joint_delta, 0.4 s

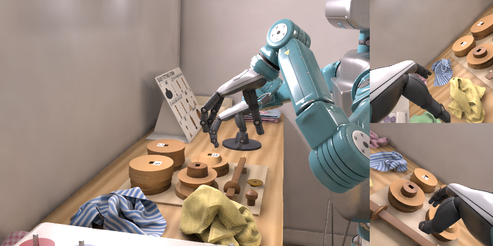R joints 76 23 -71 126 36 -102 89, 457 -18 914, 1 18 -98, 100 -1 1, 53, tips 15 14 124, 21 81 125, 4 82 125. L joints 57 67 -7 138 76 -109 49, 409 320 1052, 0 0 -100, -100 0 0, 96, tips 15 12 123, 21 -106 124, 4 -106 125. Torso joints 230. Base. Camera 313 1260 1289, 21 -95 -24, -98 -22 2

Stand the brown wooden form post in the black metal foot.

R446478447530423507567487t499502500i500496500m500494500 B500500500
